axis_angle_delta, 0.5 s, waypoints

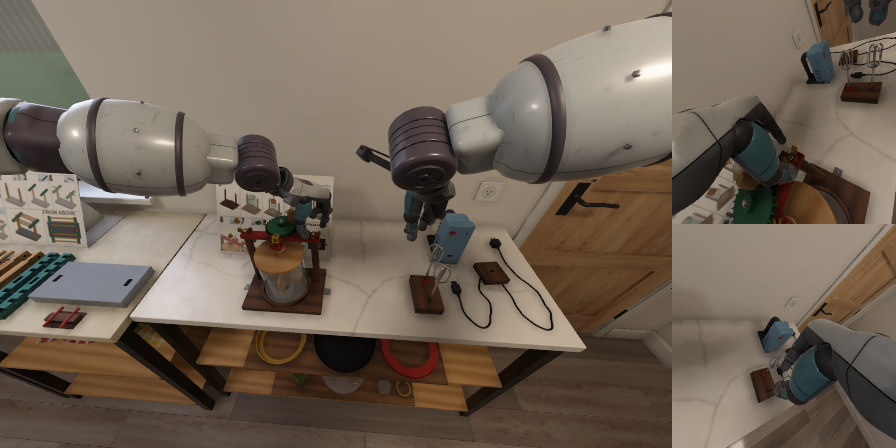R 551 -154 318, 0 1 -100, 70 -71 0, 10, tips 21 36 154, 23 80 155, 9 54 93. L 632 94 239, 0 0 -100, -77 64 0, 26, tips 22 -24 154, 23 -87 155, 9 -54 93. Base. Head 4 41. Camera 140 5 675, 76 5 -65, 6 -100 0

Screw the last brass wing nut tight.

right position: 0.0 0.0 0.0; gripper: 1.0; thumb: 0.1 0.0 -0.1; index: 0.0 0.0 0.0; middle: 0.0 0.0 0.0
left position: -0.9 0.2 0.0; rotation: 0.70 0.52 -0.48 0.2; gripper: 1.3; thumb: 0.0 -1.0 -0.2; index: 0.1 1.4 -0.2; middle: 0.0 0.0 -0.2
base: 0.0 0.0 0.0
